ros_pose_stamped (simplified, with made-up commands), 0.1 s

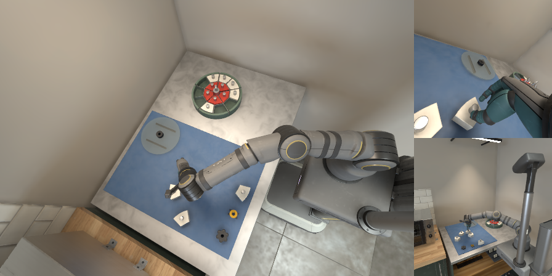R 610 274 69, 13 11 -98, 65 -76 0, 14, tips 13 21 105, 13 58 106, 6 37 63. Base. Camera 374 345 855, 24 -28 -93, -90 -43 -10
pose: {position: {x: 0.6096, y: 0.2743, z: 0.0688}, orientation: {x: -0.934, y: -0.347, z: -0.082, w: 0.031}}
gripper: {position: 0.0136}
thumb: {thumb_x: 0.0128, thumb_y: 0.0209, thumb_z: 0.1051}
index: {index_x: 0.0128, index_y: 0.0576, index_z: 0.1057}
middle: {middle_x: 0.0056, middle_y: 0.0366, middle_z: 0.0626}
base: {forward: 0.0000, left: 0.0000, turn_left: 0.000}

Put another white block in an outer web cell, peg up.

pose: {position: {x: 0.6090, y: 0.2746, z: 0.0541}, orientation: {x: -0.934, y: -0.347, z: -0.082, w: 0.031}}
gripper: {position: 0.0048}
thumb: {thumb_x: 0.0128, thumb_y: 0.0280, thumb_z: 0.1051}
index: {index_x: 0.0128, index_y: 0.0516, index_z: 0.1057}
middle: {middle_x: 0.0055, middle_y: 0.0362, middle_z: 0.0626}
